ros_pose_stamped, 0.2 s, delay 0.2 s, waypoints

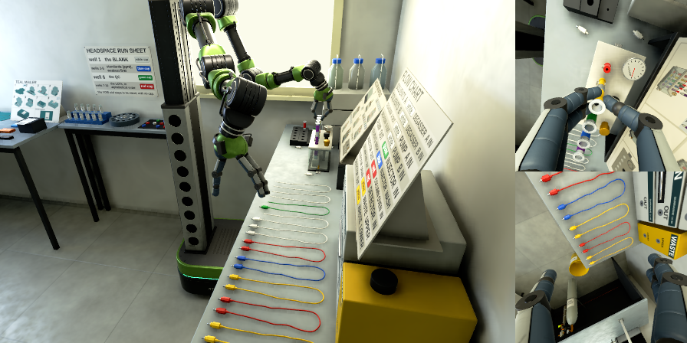R 340 -879 322, 17 -27 -95, 91 -33 26, 126, tips 0 -75 146, 12 74 147, -12 74 147. L 575 -4 218, -8 -2 -100, 99 12 -8, 1, tips 0 9 143, 12 -8 145, -12 -9 145. Base. Camera 499 -1583 757, -13 87 -47, 99 13 -3
right_pose: {position: {x: 0.3402, y: -0.8787, z: 0.3222}, orientation: {x: 0.816, y: 0.556, z: -0.005, w: 0.161}}
right_gripper: {position: 0.1261}
right_thumb: {thumb_x: 0.0000, thumb_y: -0.0748, thumb_z: 0.1456}
right_index: {index_x: 0.0115, index_y: 0.0736, index_z: 0.1467}
right_middle: {middle_x: -0.0115, middle_y: 0.0736, middle_z: 0.1467}
left_pose: {position: {x: 0.5754, y: -0.0040, z: 0.2178}, orientation: {x: -0.663, y: -0.747, z: 0.032, w: 0.024}}
left_gripper: {position: 0.0008}
left_thumb: {thumb_x: 0.0000, thumb_y: 0.0094, thumb_z: 0.1428}
left_index: {index_x: 0.0115, index_y: -0.0078, index_z: 0.1448}
left_middle: {middle_x: -0.0115, middle_y: -0.0093, middle_z: 0.1454}
base: {forward: 0.0000, left: 0.0000, turn_left: 0.000}

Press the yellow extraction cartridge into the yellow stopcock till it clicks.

right_pose: {position: {x: 0.3418, y: -0.8787, z: 0.3221}, orientation: {x: 0.815, y: 0.556, z: -0.006, w: 0.161}}
left_pose: {position: {x: 0.5734, y: -0.0043, z: 0.2018}, orientation: {x: -0.663, y: -0.747, z: 0.032, w: 0.027}}
left_gripper: {position: 0.0000}
left_thumb: {thumb_x: 0.0000, thumb_y: -0.0075, thumb_z: 0.1342}
left_index: {index_x: 0.0115, index_y: 0.0066, index_z: 0.1383}
left_middle: {middle_x: -0.0115, middle_y: 0.0067, middle_z: 0.1386}
base: {forward: 0.0001, left: -0.0004, turn_left: 0.000}
